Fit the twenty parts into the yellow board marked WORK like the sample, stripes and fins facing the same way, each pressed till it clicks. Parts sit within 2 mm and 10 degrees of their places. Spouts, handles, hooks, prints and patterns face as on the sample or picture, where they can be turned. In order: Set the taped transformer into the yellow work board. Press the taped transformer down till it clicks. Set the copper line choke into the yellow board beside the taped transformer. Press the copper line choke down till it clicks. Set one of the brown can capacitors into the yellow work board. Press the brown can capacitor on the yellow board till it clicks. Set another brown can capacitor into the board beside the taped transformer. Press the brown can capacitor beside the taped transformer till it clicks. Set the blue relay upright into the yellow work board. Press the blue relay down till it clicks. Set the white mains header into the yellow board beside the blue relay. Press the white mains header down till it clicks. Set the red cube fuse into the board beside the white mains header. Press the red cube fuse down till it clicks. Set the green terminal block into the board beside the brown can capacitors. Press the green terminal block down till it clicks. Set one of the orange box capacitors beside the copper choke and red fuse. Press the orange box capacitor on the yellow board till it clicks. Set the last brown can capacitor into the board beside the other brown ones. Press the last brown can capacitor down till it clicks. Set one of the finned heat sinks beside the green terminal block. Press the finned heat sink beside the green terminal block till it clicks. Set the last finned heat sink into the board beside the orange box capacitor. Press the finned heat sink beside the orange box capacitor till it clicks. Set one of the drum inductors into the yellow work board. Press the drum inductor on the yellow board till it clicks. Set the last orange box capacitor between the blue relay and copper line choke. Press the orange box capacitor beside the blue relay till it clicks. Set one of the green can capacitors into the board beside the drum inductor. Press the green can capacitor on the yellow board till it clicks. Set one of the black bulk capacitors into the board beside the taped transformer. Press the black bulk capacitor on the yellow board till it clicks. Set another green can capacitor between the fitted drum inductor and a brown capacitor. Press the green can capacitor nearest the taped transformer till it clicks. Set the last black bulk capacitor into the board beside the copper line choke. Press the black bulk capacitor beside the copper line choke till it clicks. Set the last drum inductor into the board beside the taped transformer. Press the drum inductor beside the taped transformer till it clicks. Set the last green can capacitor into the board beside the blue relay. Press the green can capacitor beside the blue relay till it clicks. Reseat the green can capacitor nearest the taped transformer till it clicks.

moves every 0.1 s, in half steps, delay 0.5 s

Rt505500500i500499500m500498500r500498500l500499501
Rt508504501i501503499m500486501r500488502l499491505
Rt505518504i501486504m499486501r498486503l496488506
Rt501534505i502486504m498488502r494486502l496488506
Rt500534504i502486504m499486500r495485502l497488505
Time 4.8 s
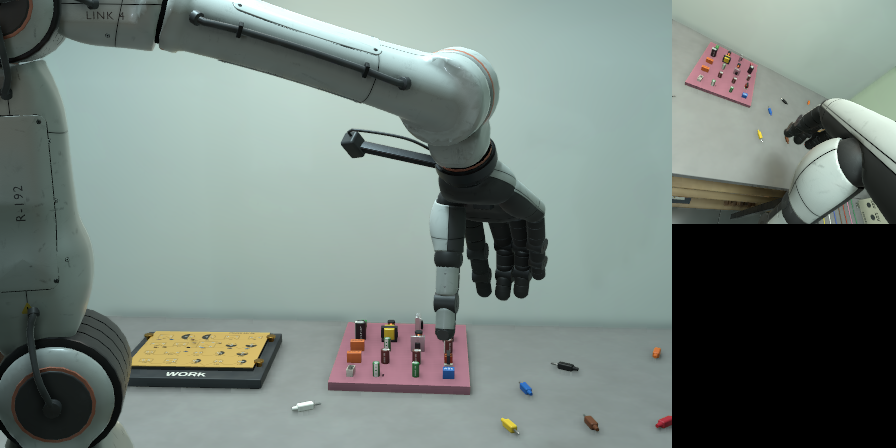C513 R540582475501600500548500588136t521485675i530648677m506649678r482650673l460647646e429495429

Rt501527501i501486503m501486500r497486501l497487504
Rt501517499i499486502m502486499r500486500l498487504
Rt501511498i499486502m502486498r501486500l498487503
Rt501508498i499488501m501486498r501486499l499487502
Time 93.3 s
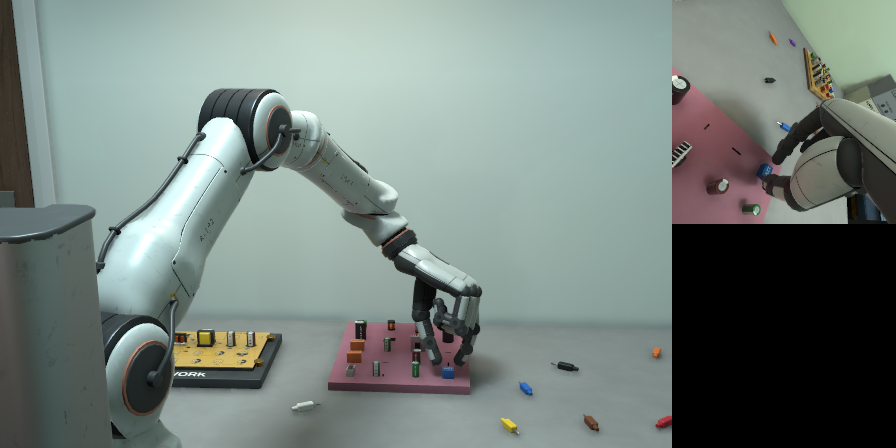C513 R547636568497597475599500486003t530549677i532588679m508557591r486554583l470553577e472531500

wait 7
Ri499502500
hold
Ri499502500
Ri499502500
Ri499502500
Ri499502500
Ri500502500
Ri500502500
hold
hold
R499500498500502500500
R499504498
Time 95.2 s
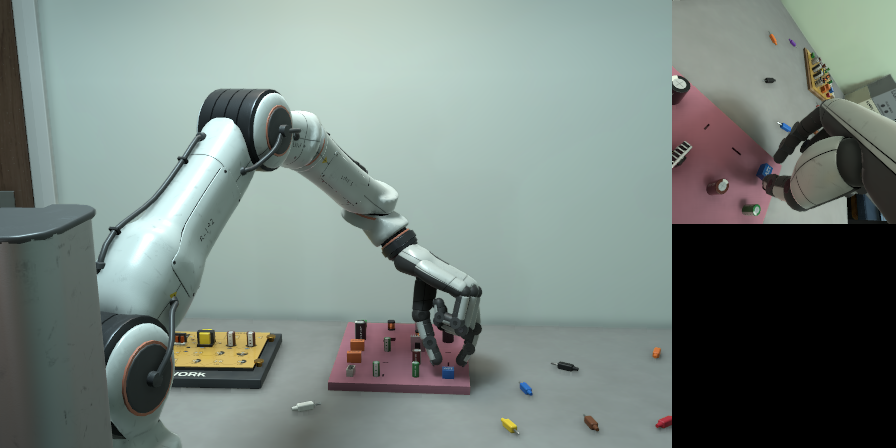C513 R547636568497597475599500486005t530549677i530593679m508557591r486554583l470553577e472531500

R499512498
R499518498
R502516499
R502512499
R500506497
hold
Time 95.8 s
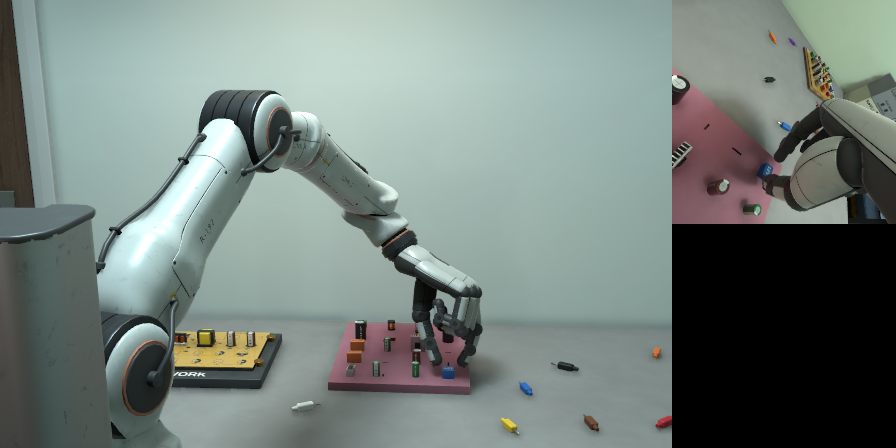C513 R546637568497597475599500485006t530549677i530594679m508557591r486554583l470553577e472532500

Rt499501500
hold
Rt501500500
Rt501498500
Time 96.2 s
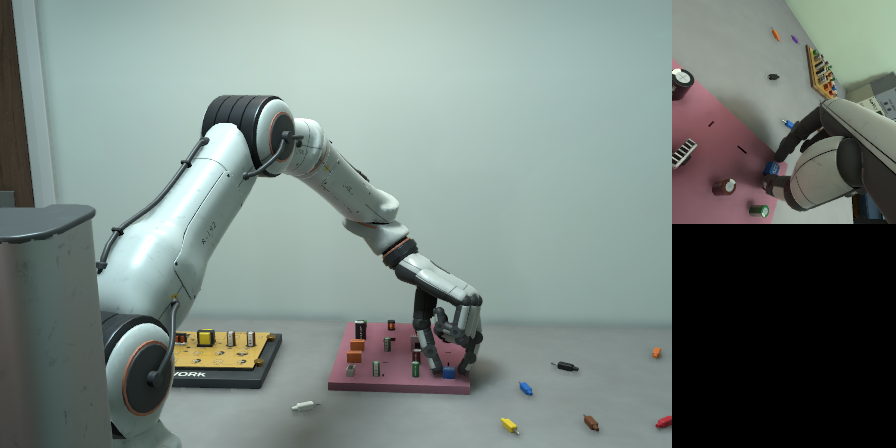C513 R547641568496597475599500485006t530549677i530594679m508557591r486554583l470553577e473534501

Rt500497500
Rt500496500i501498500
Rt501499500
Rt500502500i501498500
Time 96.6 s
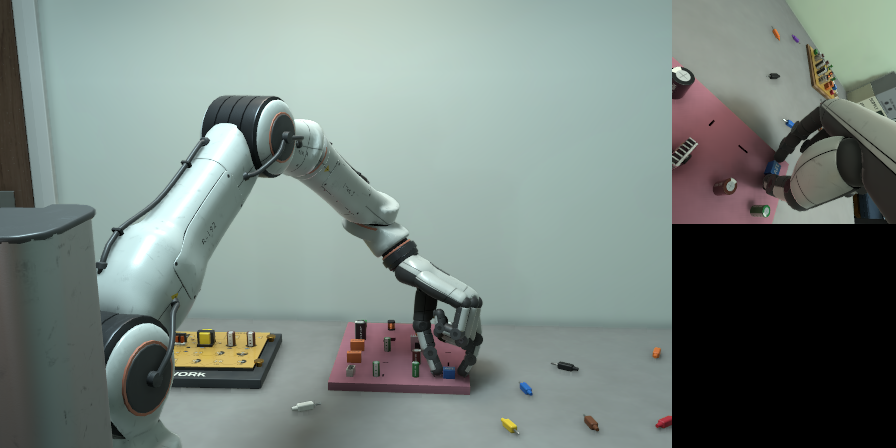C513 R547641568496597475599500485005t529549677i530594679m508557591r486554583l470553577e473533501

Ri501498500
Rt499503500i501498500
Ri501498500
Ri500498500
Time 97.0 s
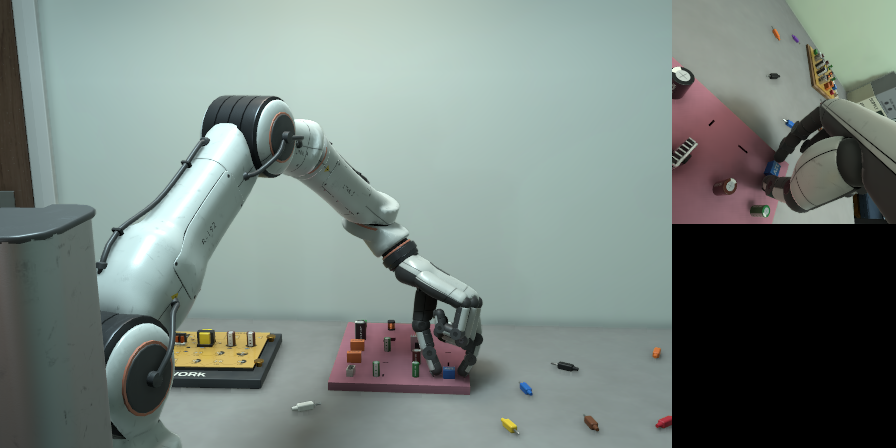C513 R547641568497597475599500485008t530546677i530593679m508557591r486554583l470553577e473533501

Ri500498500
hold
hold
Rt501499500
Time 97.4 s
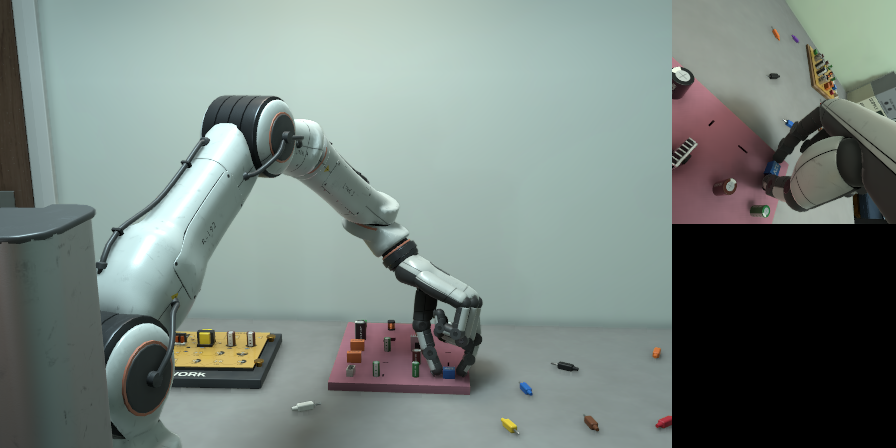C513 R547641568497597475599500485004t530549677i531590679m508557591r486554583l470553577e473533501

Rt501503499i499498500
Rt501504499
hold
Rt501506499
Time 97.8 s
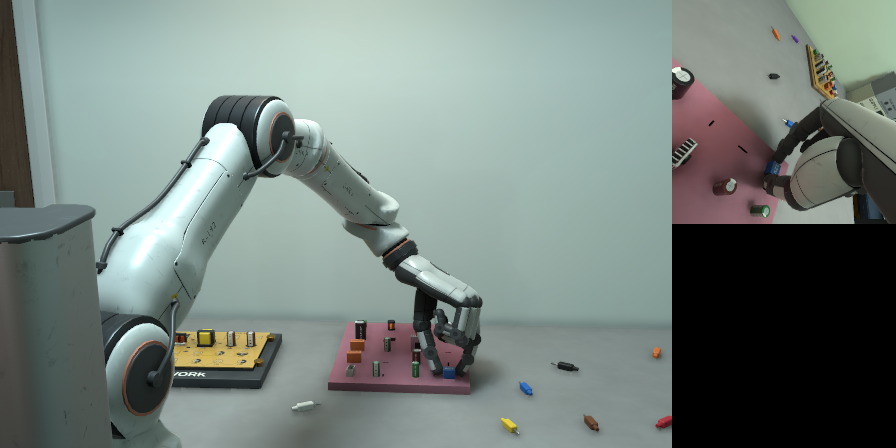C513 R547641568497597475599500485003t529549678i532589679m508557591r486554583l470553577e473533501

Rt502507499
hold
Rt501505499
Rt501502499
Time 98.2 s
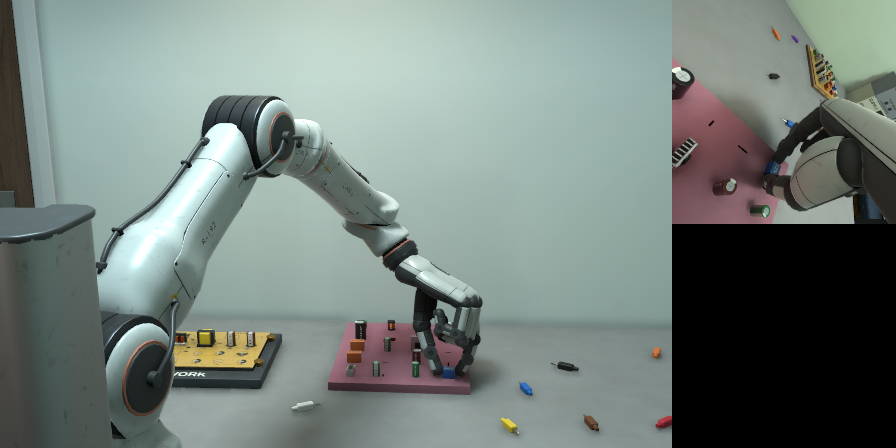C513 R547641568497597475599500485002t530550677i531589679m508557591r486554583l470553577e473533501

Rt501499500
Rt500497500
hold
Rt498502500
Rt499505499
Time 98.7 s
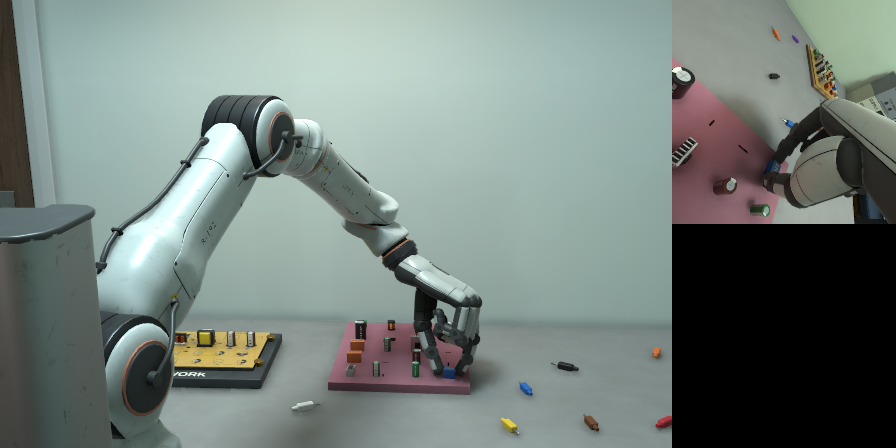C513 R547641568497597475599500486001t531551678i531589679m508557591r486554583l470553577e473533501

Rt501507499
Rt501505499
hold
R500492497t501501500
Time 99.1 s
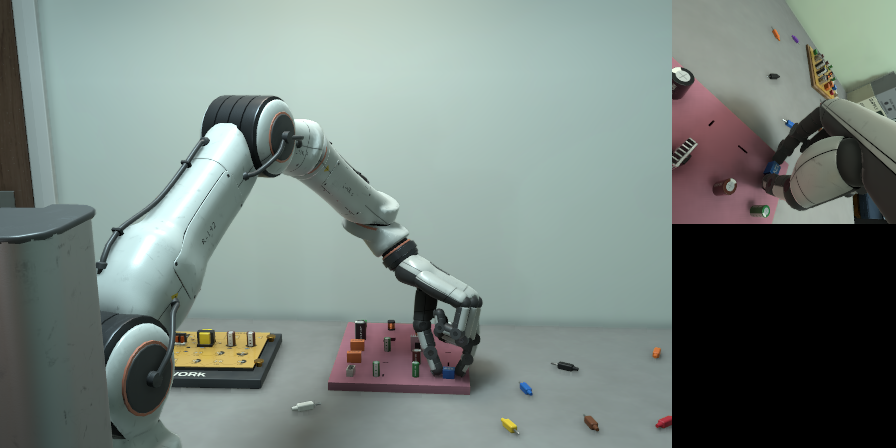C513 R547641568497597475599500486003t530548678i531588679m508557591r486554583l470553577e473533501

R502486499t501499500
R500476500t500497500
R499472498t500496500
R499478498
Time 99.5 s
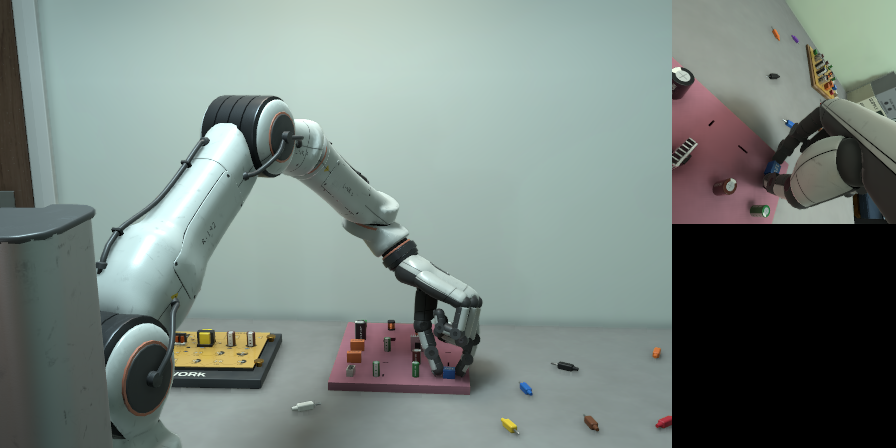C513 R547641568497597475599500485001t530551678i531589679m508557591r486554583l470553577e473533501

Rt500501500
Rt499504499
hold
hold
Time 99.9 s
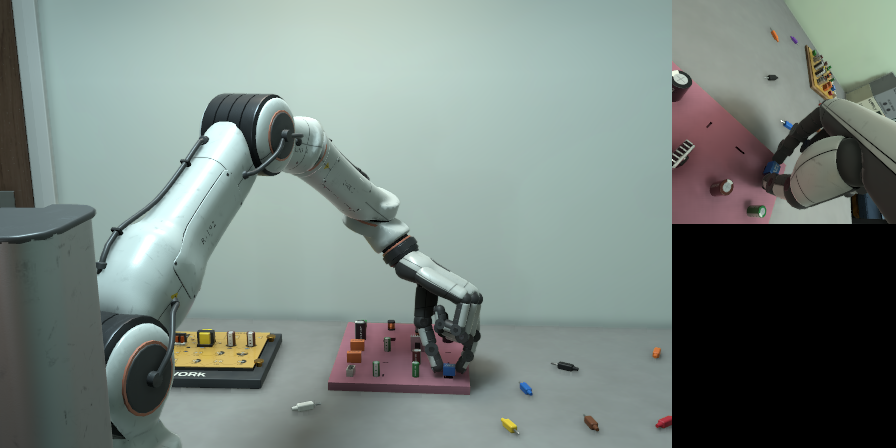C513 R547638568496597475599500485003t530548678i531588679m508557591r486554583l470553577e472532500

hold
Rt500501500
hold
hold
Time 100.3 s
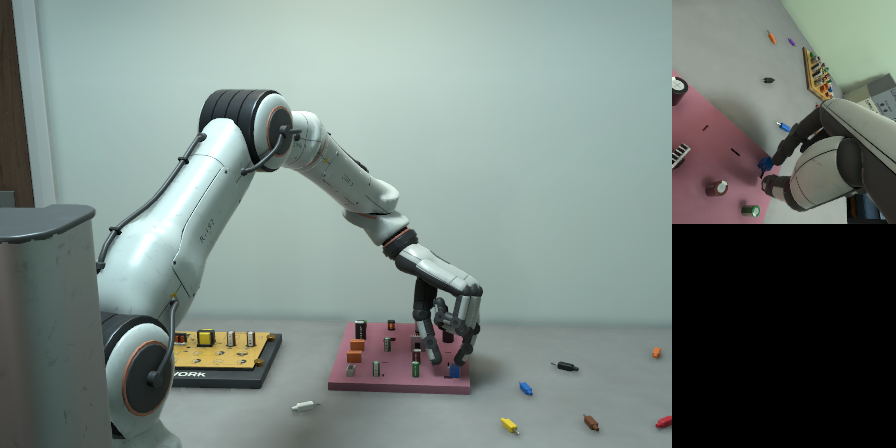C513 R547636568497597475599500485002t530549678i531587679m508557591r486554583l470553577e472531500

hold
hold
hold
hold
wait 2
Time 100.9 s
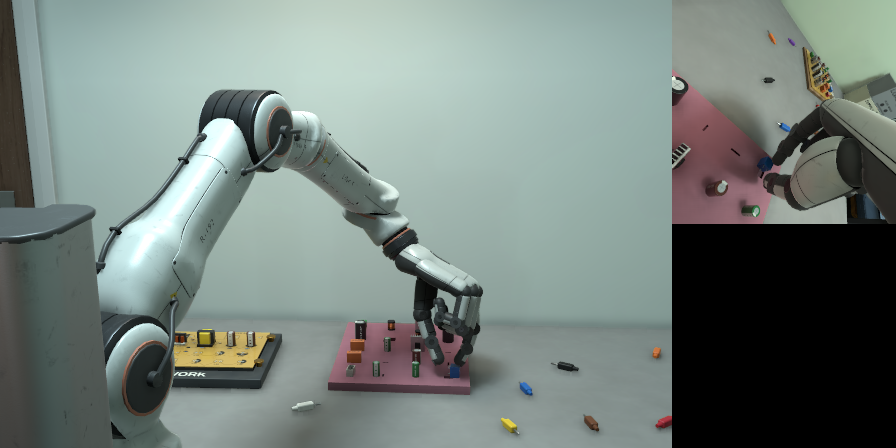C513 R547636568497597475599500485000t529551677i531587679m508557591r486554583l470553577e472531500

hold
R503486495508490501500
R508474491517478501500
R513472484525468502500
R516482482531462506500
R517490480533458509500
R516492482535456510500
R514492483532460513500
R513492487525470511500
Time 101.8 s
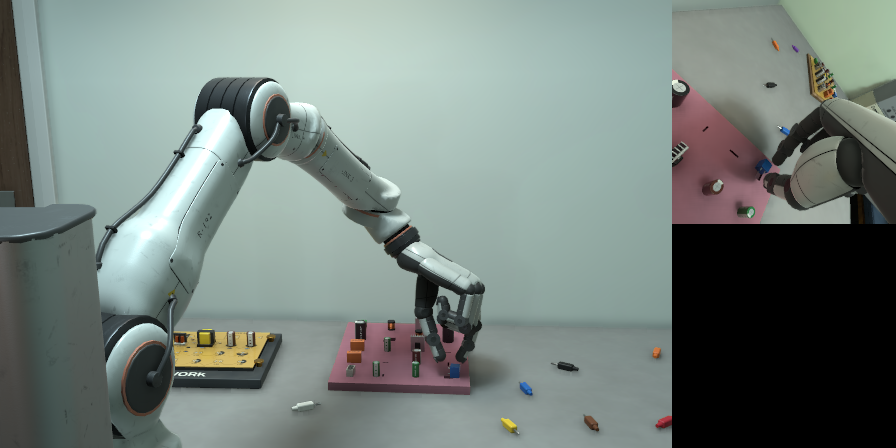C513 R548633568498598482600501497000t529551677i531587679m508557591r486554583l470553577e471522491

R514494491519478507500
R511496491515484508500
R509496492512484508500
R508498494512484505500
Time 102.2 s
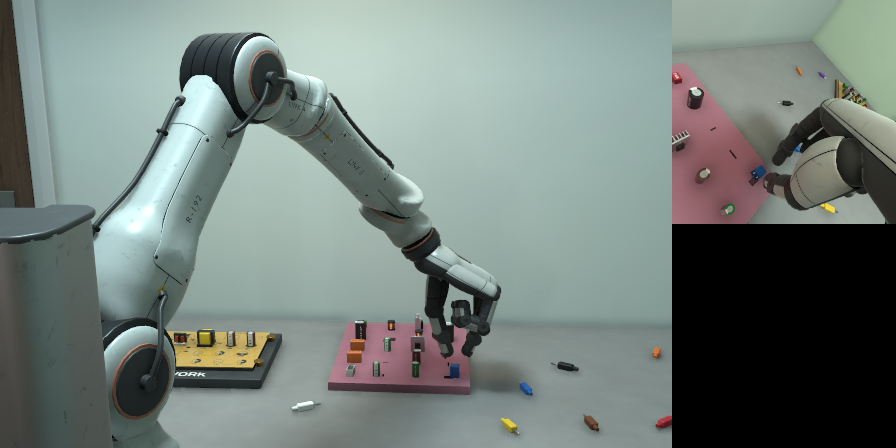C513 R551632565494600504596505529000t529551677i531587679m508557591r486554583l470553577e472512477

R508498494512486505500
R506500492511486507500
R508498494512484508500
R509498492513482510500
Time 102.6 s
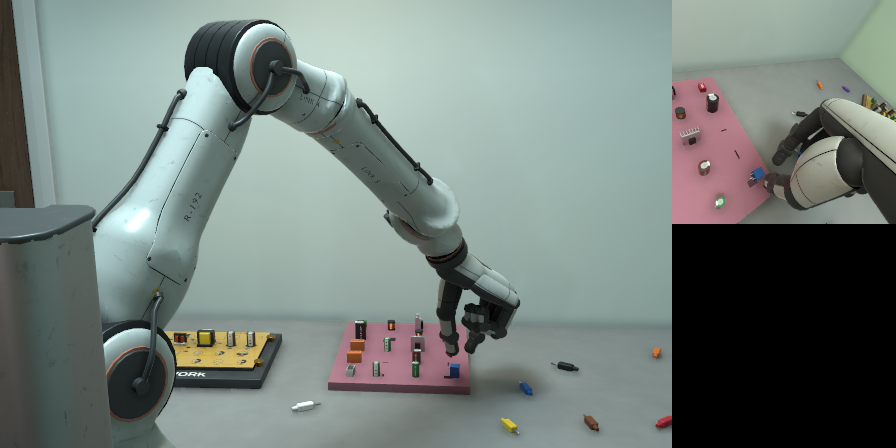C513 R554631564486598514589507545000t529551677i531587679m508557591r486554583l470553577e476511473

R512498493516480510500
R515498493519472513500
R518500490523466518500
R524500488526462522500
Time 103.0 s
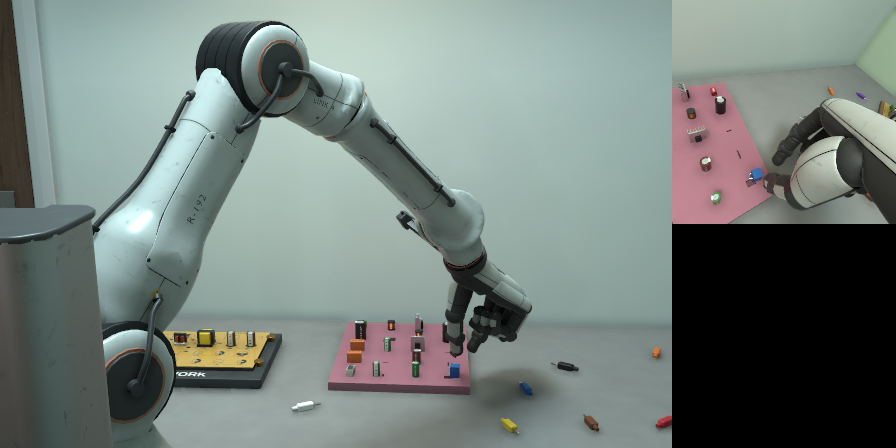C513 R555631563480596519583506556000t529551677i531587679m508557591r486554583l470553577e480512471

R525504489527458527500
R525506489524458529500
R521510490517464527500
R516510492515470524500
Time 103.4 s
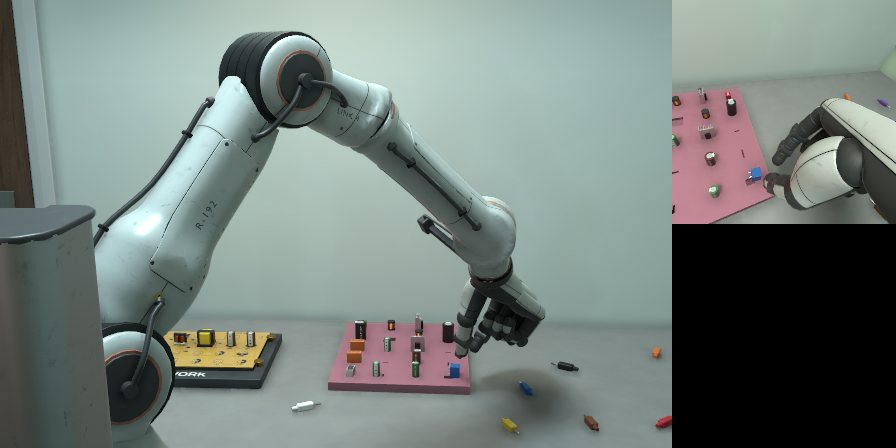C513 R557631562468591525570506571000t529551677i531587679m508557591r486554583l470553577e489518469

R513512494512472524500
R513514494508478519500
R506518495506486513500
R499514496502492509500
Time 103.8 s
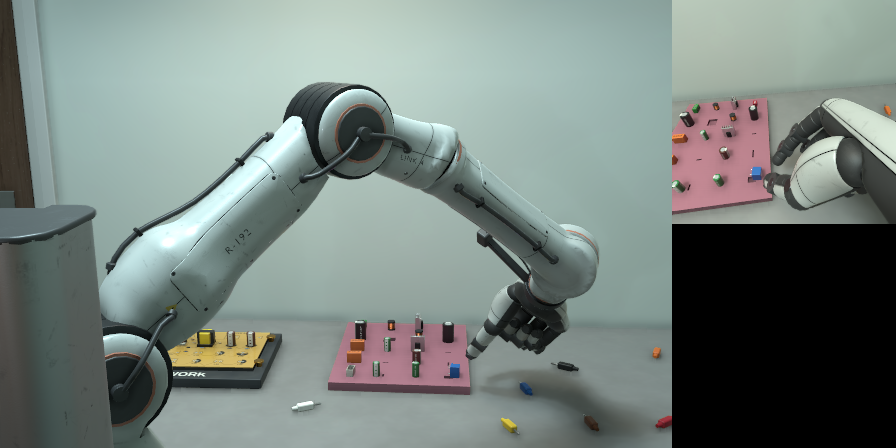C513 R562632560445579526545503589000t529551677i531587679m508557591r486554583l470553577e507537471

hold
R499498498
hold
Ri499502500
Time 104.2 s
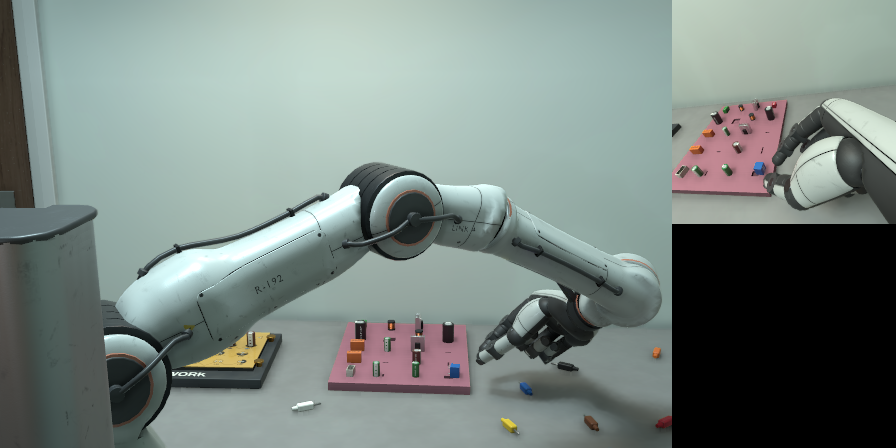C513 R565634559430569519527501596000t529551677i531587679m508557591r486554583l470553577e517559473

hold
Ri499502500
Ri500502500
Ri500502500
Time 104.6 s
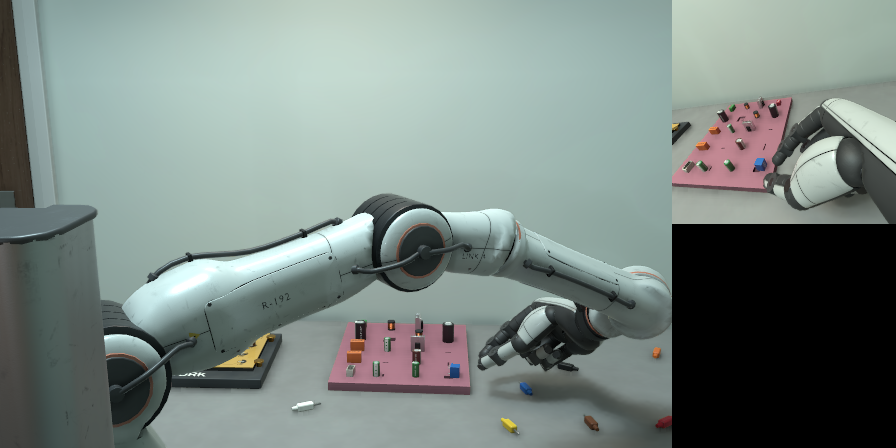C513 R564635559428567518525501597000t529551677i531587679m508557591r486554583l470553577e518562473

Ri500502500
Ri500502500
Ri500502500
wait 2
R477504516502500499500i500499499
R457510536504500499500
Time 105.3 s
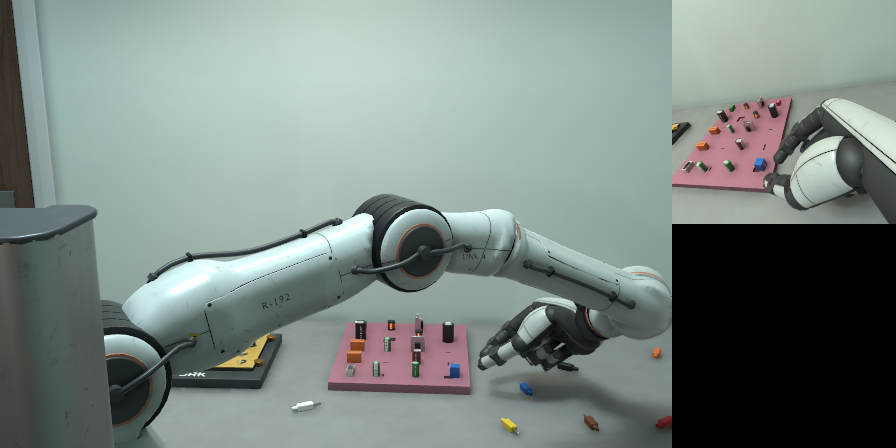C513 R564635559428567518525501597003t529551677i530592679m508557591r486554583l470553577e518562473

R448512546
R454512541503500497500
R472522526
R489532509502500499500
R500528500
R500516500
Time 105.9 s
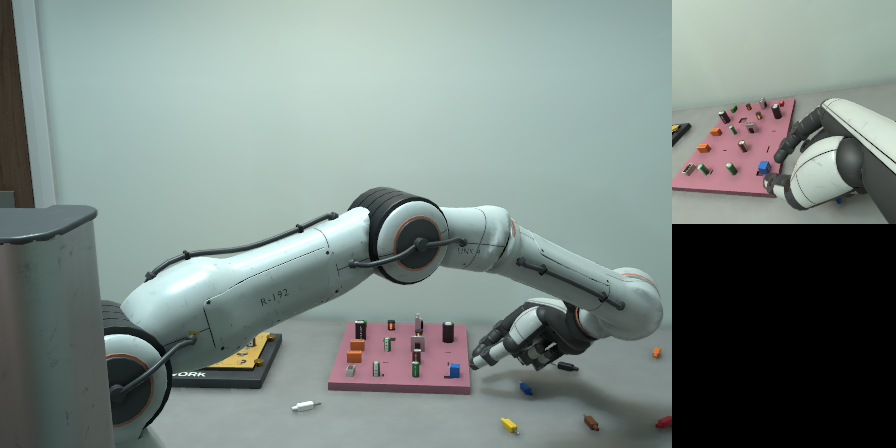C513 R559637564428566519525500597002t529551677i530592678m508557591r486554583l470553577e515558476

R499504498
hold
R497500500t501501500
R497500500t501502500
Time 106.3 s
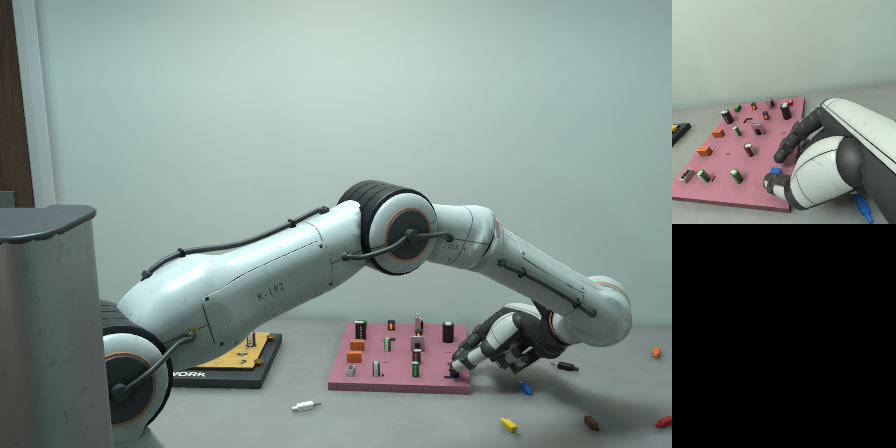C513 R554643569428567519524498597002t529551677i530592678m508557591r486554583l470553577e514561478

Rt501502499
hold
Rt500499500
Rt498498501
Ri501498500
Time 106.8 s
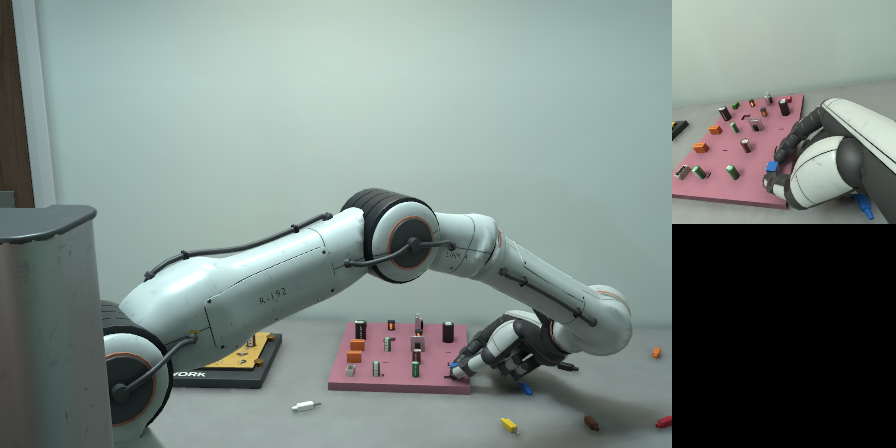C513 R554644569428567519524498597002t531551677i530592678m508557591r486554583l470553577e515561478

Rt498498501
Rt499497501i501498500
Rt500497501i500498500
Rt500496500i500498500
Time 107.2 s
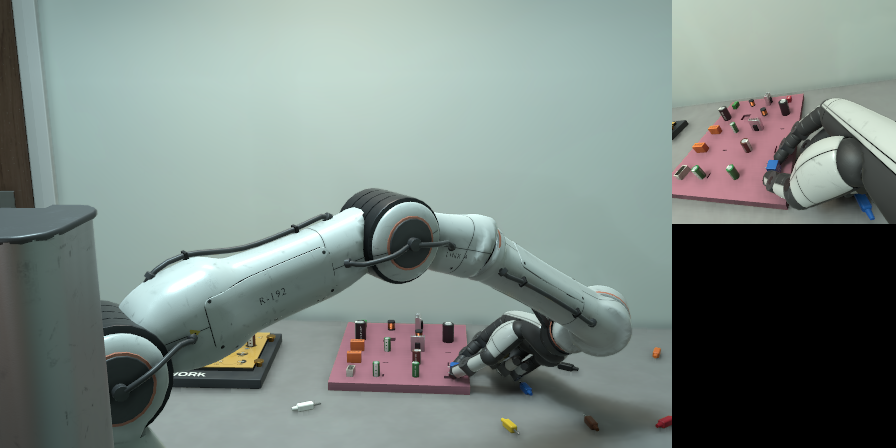C513 R554644569428567519524498597000t531552677i530591678m508557591r486554583l470553577e515561478

Rt500496500i500498500
Ri500498500
Rt500499500i500498500
Rt500503500i500498500
Rt501506499i500498500
Rt501507499i500498500
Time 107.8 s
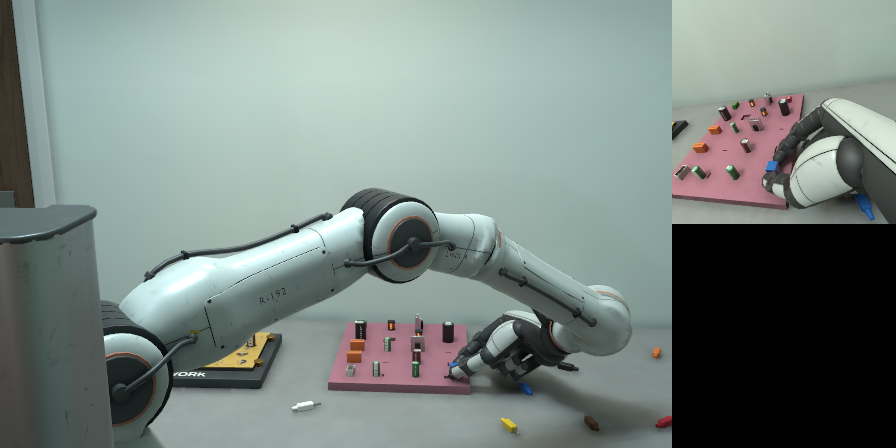C513 R554644569428567519524498597002t532550677i531588678m508557591r486554583l470553577e515561478

Rt501507499
hold
Rt500503499
R499496498t499499500
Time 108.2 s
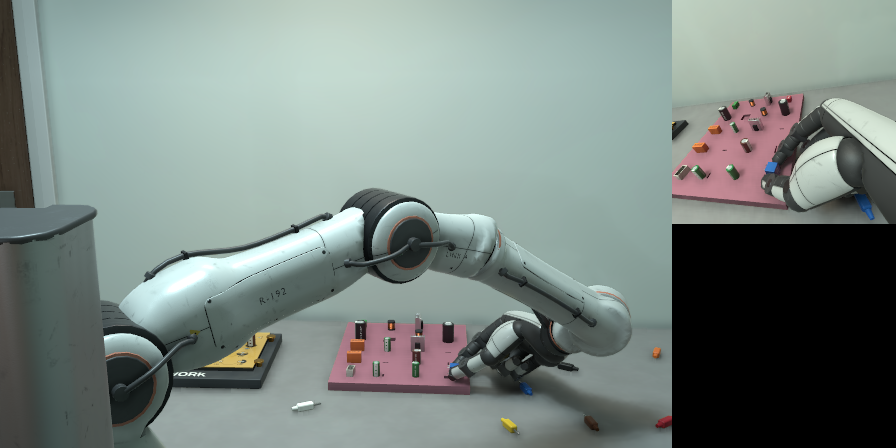C513 R554645569428567519524498597001t532549677i531586678m508557591r486554583l470553577e515561478

R499490498t499496500
R497482500t499496500
R497474500
R499476498t497502500
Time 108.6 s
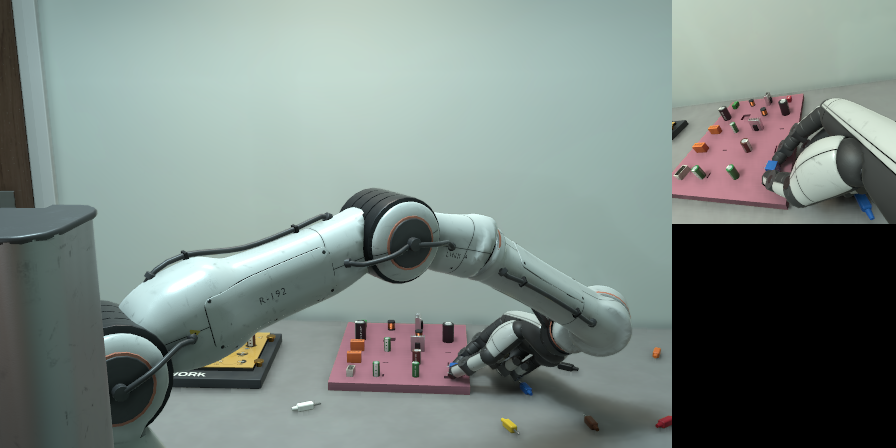C513 R554645569428567519524498597000t533553677i531587679m508557591r486554583l470553577e515561478

R499484498t497504500
Ri500499500
Rt500505500
Rt501505499i500498500
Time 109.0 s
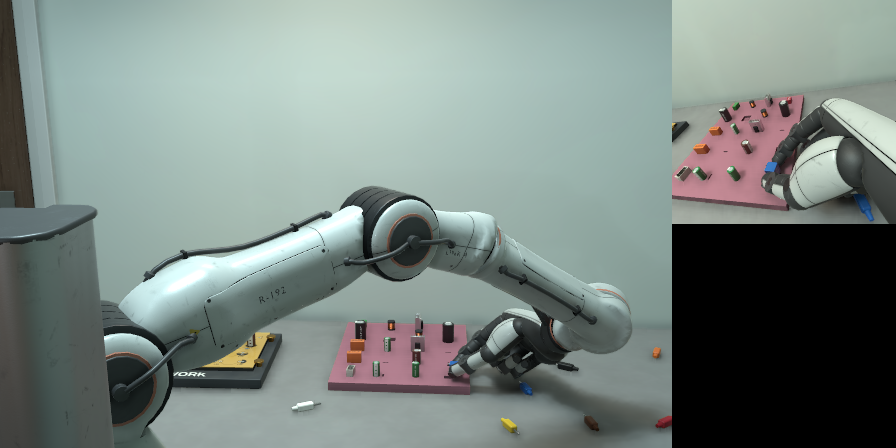C513 R554642569428567519524498597001t532549677i531585678m508557591r486554583l470553577e514559478

R497492497t501504499
R497478497t501499500
R492462499499504498500t500496500
R478446502495510494500
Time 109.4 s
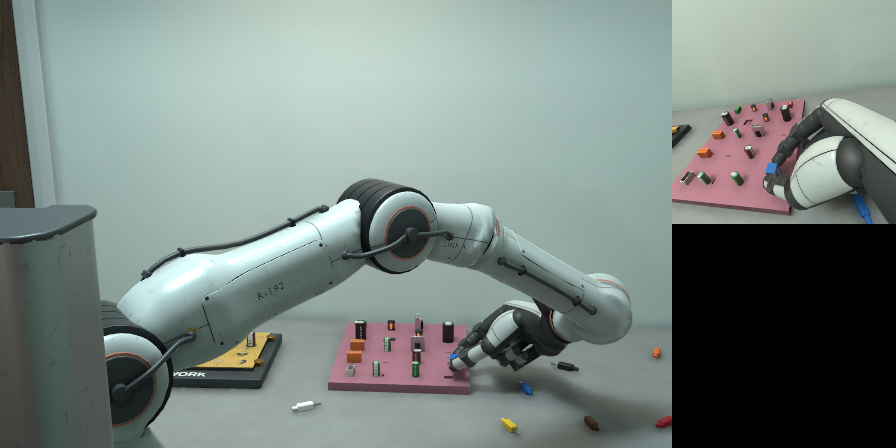C513 R554640569428567519524498597000t529550678i531586678m508557591r486554583l470553577e514558478

R461444504491516489500t499502499
R450454503488522486500t500505499
R443466503486526486500t502507498
R439472505484530487500t502507499i500498500
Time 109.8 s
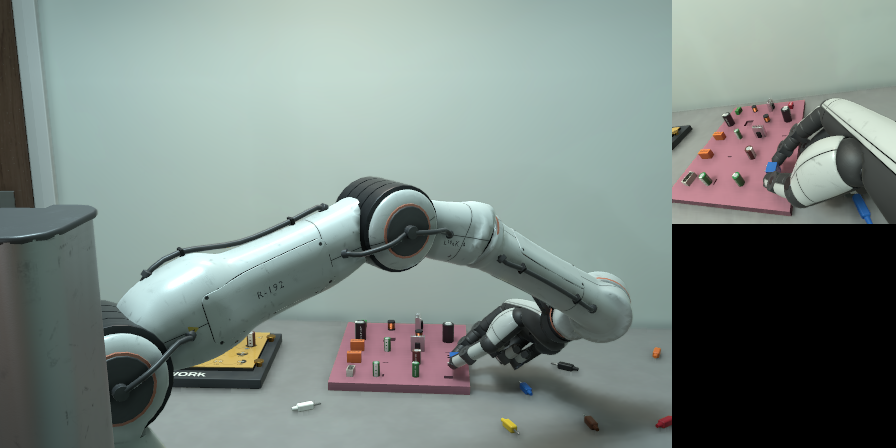C513 R554637569428567520525498597000t530551678i531586679m508557591r486554583l470553577e513554477

R430478507480534485500
R426482508477538485500t501505499
R430484507480538485500t501502499
R436488504483536486500t500498500
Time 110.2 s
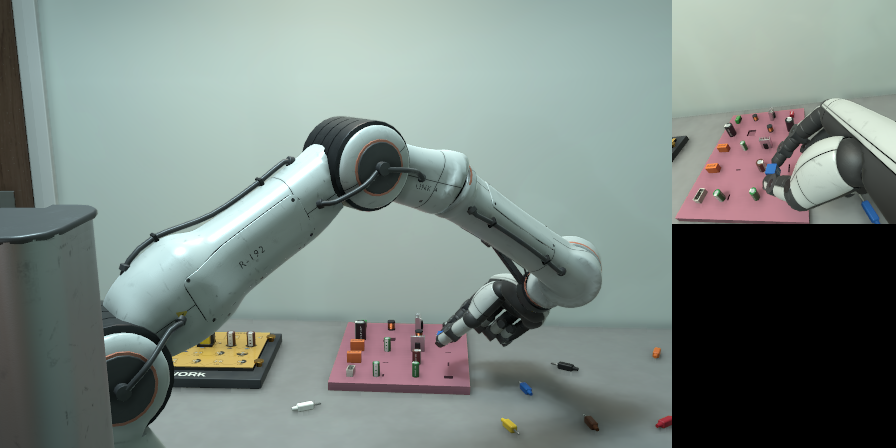C513 R546628571437573525539502592000t530550677i531585679m508557591r486554583l470553577e499530474

R441492505484532487500
R451494504487528490500
R465496505491520492500t498502500
R474496503492514494500t499503499
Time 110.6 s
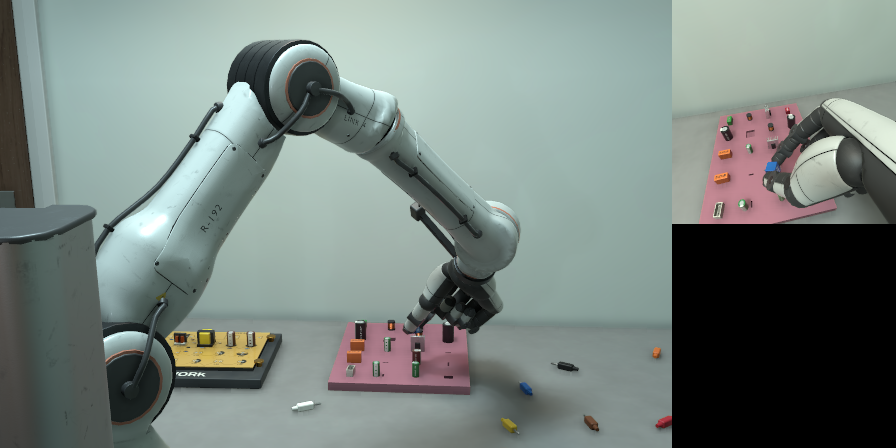C513 R532624573452582529563510577000t531553677i531586680m508557591r486554583l470553577e478511470

R476498502492512496500t500504499
R478498502493514498500t501503499
R478498502493514498500t501503499
R478496502495512497500
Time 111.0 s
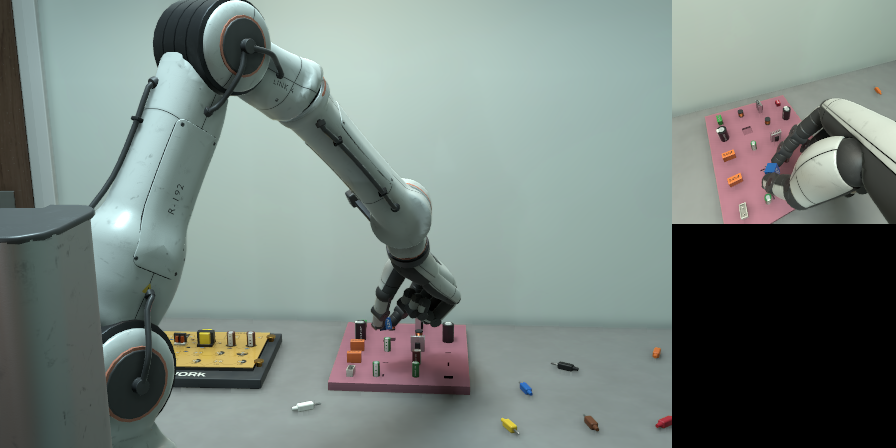C513 R522623574466589531580511559000t531549678i531584679m508557591r486554583l470553577e465504466

R476496502493512498500
R476496502492514496500
R476498502492516496500
R474498503490518498500
